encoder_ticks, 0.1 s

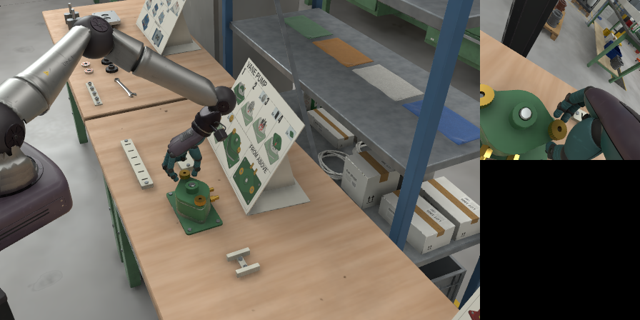R joints -21 81 -53 73 -117 -95 -9, 503 -29 82, 1 0 -100, -84 55 0, 37, tips 15 21 124, 23 73 125, 6 73 125, -10 40 66, -21 39 60. Torso joints 805. Base. Camera -226 -866 927, 61 53 -59, 66 -75 1
1811,2972,1444,2877,712,969,1951,37,15,21,124,23,73,125,6,73,125,-10,40,66,-21,39,60,805,0,0,2048

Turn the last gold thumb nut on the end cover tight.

1726,2992,1420,2856,553,1011,1690,38,15,20,124,24,73,125,7,73,125,-10,40,66,-21,39,60,805,0,0,2048
